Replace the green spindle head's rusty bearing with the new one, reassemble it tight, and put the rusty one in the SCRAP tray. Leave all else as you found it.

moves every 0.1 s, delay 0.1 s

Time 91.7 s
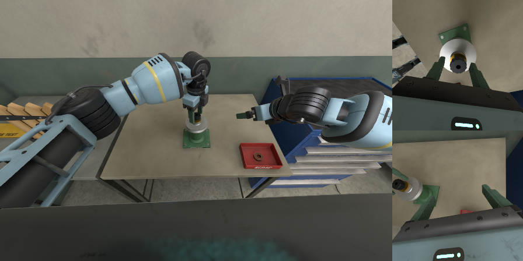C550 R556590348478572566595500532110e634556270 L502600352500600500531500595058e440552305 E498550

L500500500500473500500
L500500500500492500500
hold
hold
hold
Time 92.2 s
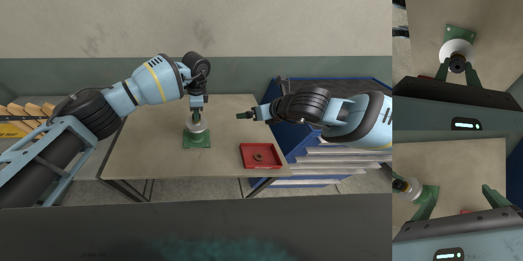C550 R556590348478572566595500532110e634556270 L502600352500600501497499600036e440552305 E498550

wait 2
L500500498500524500500
L500500498500549500500
L500500498500559500500
L500500498500560501500
L499500498500560501500
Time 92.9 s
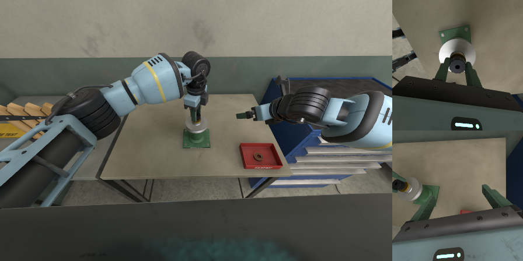C550 R556590348478572566595500532110e634556270 L502600352500600500559500581036e440550305 E498550

L499500498500560500500
L499500497500559500500
L499500497501559500500
L499500497501559500500
L498500497500559500500
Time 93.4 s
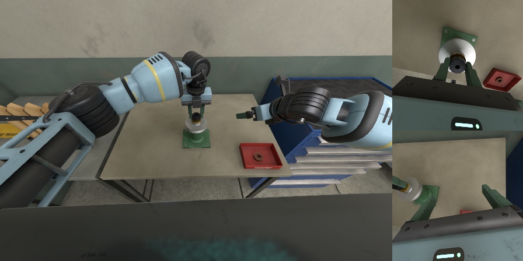C550 R556590348478572566595500532110e634556270 L502600352500600501599500485036e440549305 E498550

L498500497500560501500
L498500497500560501500
L498500497500560501500
L497500498500559501500
L497500498501559501500
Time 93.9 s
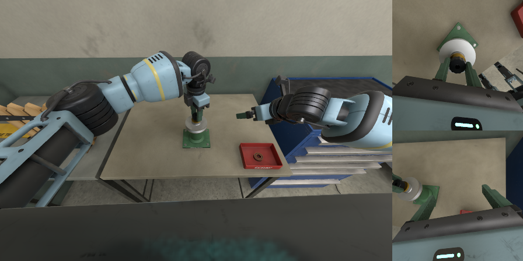C550 R556590348478572566595500532110e634556270 L502600352501600500532499405036e440548305 E498550

L497500498501560501500
L497500498501560501500
L497500499501560501500
L497500499501559500500
L497500499501559500500
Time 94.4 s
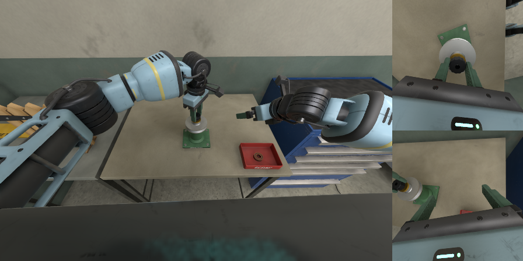C550 R556590348478572566595500532110e634556270 L502600352500600499430499428036e440547306 E498550

L497500499501559500500
L498500499501560500500
L498500500501559500500
L498500500501555500500
L498500500501535500500
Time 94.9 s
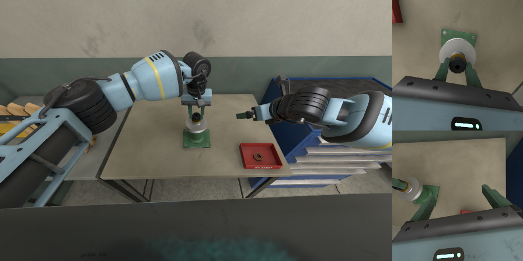C550 R556590348478572566595500532110e634556270 L502600352500600499404500527036e440546306 E498550

L499500500500514500500
hold
hold
L499500499500500500510
hold
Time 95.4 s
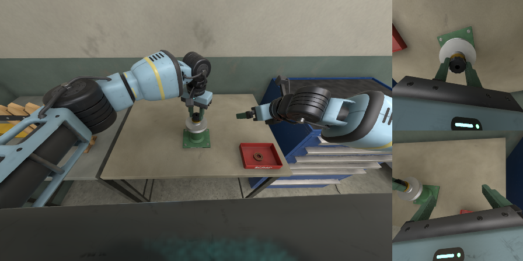C550 R556590348478572566595500532110e634556270 L502600352500600500412500547036e440546306 E498550

hold
hold
L500500501500497500504
L500500501500476500500
L500500500500454500504
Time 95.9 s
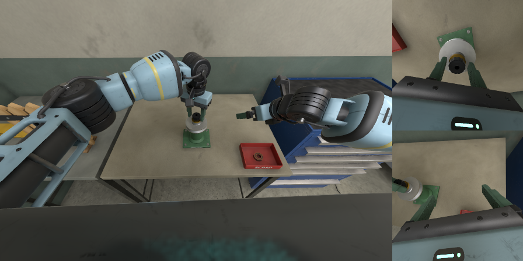C550 R556590348478572566595500532110e634556270 L501600352500600500409500541050e440546306 E498550

L501500500500444500500
L501500500500442500504
L501500500500442499500
L500500500500442499500
L499500500499442500500
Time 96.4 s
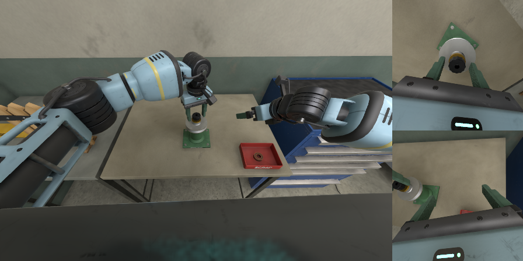C550 R556590348478572566595500532110e634556270 L502600352500600500419500442058e439547306 E498550

L500500500499442500500
L501500500500441500500
L500500500500442500500
L500500500500442500500
L500500500500442500500e500506500
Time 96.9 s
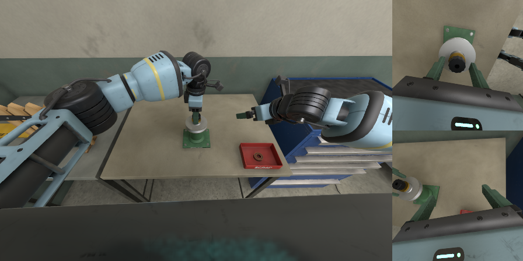C550 R556590348478572566595500532110e634556270 L502600352500600500515500401058e440547306 E498550

L500500500500443500500
L500500500500442500500
L500499500500442500500
L500501500499442499500
L500501500499442499500
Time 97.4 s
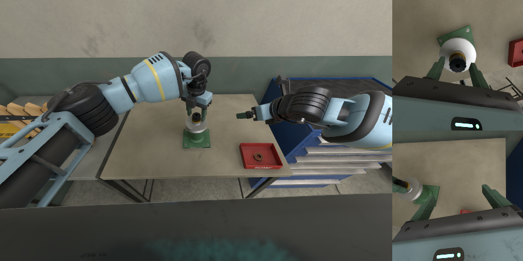C550 R556589348478572566595500532110e634556270 L502600352500600500594500466058e440549306 E498550

L500500500500441500500
L500499500500441501500
L500500500500442500500
L500500500500442500500
L500500500499442500500
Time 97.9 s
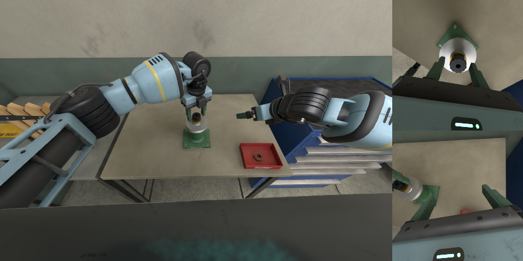C550 R556589348478572566595500532110e634556270 L502600352500600500573500568058e440551306 E498550

L500500500499442500500
L500500500500446500466
L500500500500466500500
L500500500500488500500
hold
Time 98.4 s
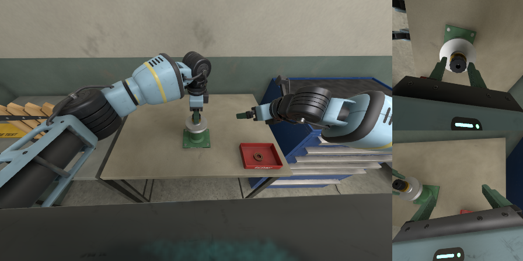C550 R556589348478572566595500532110e634556270 L502600352500600500497500600037e441551305 E498550

hold
hold
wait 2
L500500499500524500500
L500500499500549500500
L500500499500559500500
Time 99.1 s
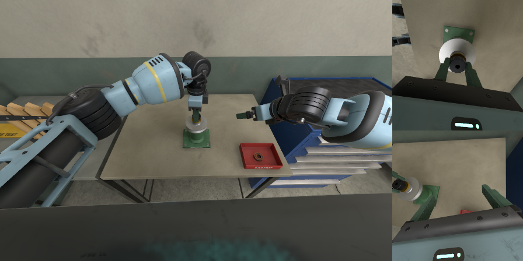C550 R556589348478572566595500532110e634556270 L502600352500600500531500595036e440551305 E498550

L500500499500559500500
L500500499500559500500
L500500498501559500500
L500500498501559500500
L500500498500559500500
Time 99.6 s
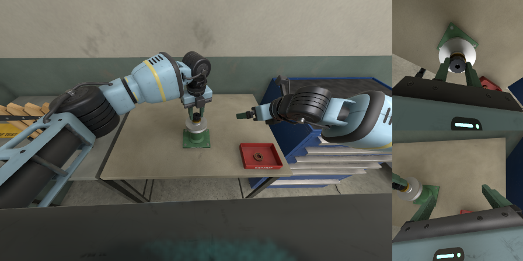C550 R556589348478572566595500532110e634556270 L502600352500600500598500517036e440549305 E498550

L500500498500560500500
L499500498500559500500
L499500498500559500500
L499500498501559500500
L499500498501559500500
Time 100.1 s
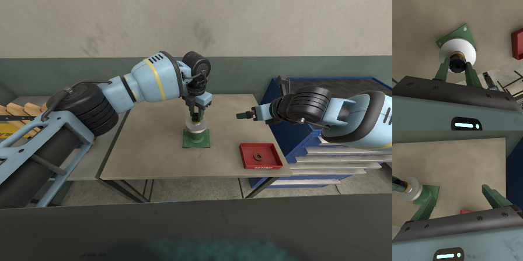C550 R556589348478572566595500532110e634556270 L502600352500600500561500421036e440548305 E498550

L499500498500560500500
L499500499500559501500
L499500499501559501500
L499500499501559500500
L499500499501560500500
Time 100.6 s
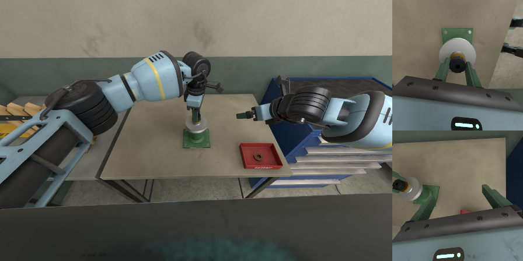C550 R556589348478572566595500532110e634556270 L502600352500600499458499409036e440547306 E498550

L499500499501560500500
L499500499501559500500
L499500499501559500500
L499500499501559500500
L499500499501559500500
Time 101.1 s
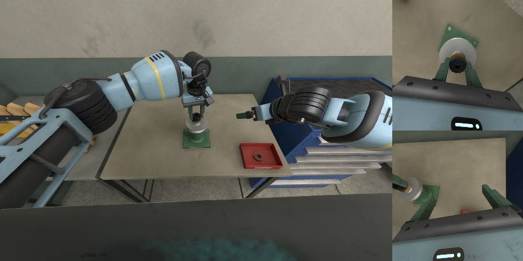C550 R556589348478572566595500532110e634556270 L502600352500600500400499496036e440546306 E498550

L499500499501555500500
L499500499500535500500
L499500499500514500500
hold
hold
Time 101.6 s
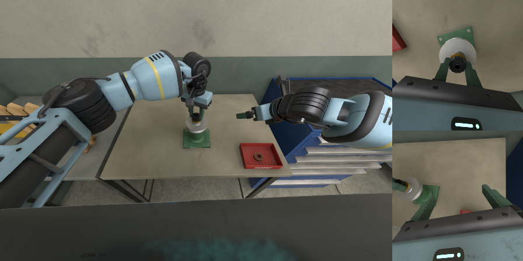C550 R556589348478572566595500532110e634556270 L502600352500600500412500547036e440546306 E498550

L500500500500500500500
hold
hold
hold
L500500500500500500510
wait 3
